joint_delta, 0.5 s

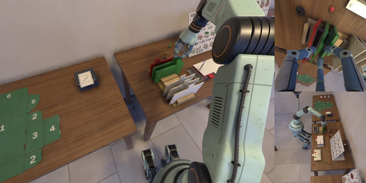R joints 20 34 60 18 82 149, 562 -139 169, 0 26 -96, -99 -12 -3, 30, tips 0 -23 147, 20 11 147, -20 12 147. Torso joints 173. Base. Head -10 56. Camera 49 198 611, 55 -10 -83, -17 -98 0

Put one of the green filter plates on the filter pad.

R500510523503468489501t500500500i500500500m500500499 B500500500
